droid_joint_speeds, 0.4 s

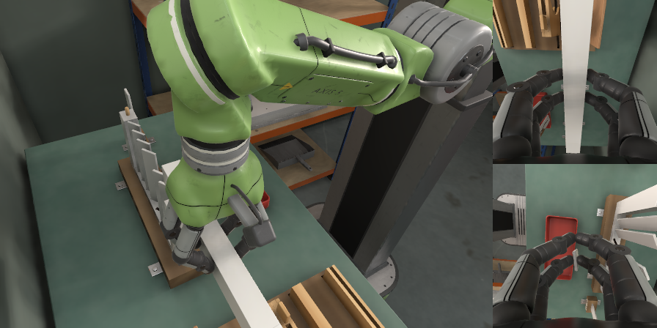R joints -19 -30 95 34 52 -114 52, 454 -4 212, 1 25 -97, 99 12 4, 0, tips 18 -5 146, 18 8 146, -18 9 147, -18 -9 147. L joints 3 14 53 43 124 143 -60, 589 227 250, 0 0 -100, 100 -1 0, 23, tips 18 19 146, 18 -20 145, -18 -20 145, -18 19 145. Torso joints 841. Base. Camera 694 435 613, -40 -60 -69, -86 50 6

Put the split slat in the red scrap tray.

[-0.31, -0.83, -0.03, 0.82, -0.60, 0.05, 0.43, 1.00, 0.000, 0.000, 0.000, 0.000, 0.000, 0.000, 0.000, 0.000, 0.000, 0.000, 0.000, 0.000, 0.00, 0.01, -0.01, 0.00, 0.00, 0.00, 0.00, 0.94, 0.000, 0.000, 0.000, 0.000, 0.000, 0.000, 0.000, 0.000, 0.000, 0.000, 0.000, 0.000, 0.000, 0.000, 0.000, 0.000]
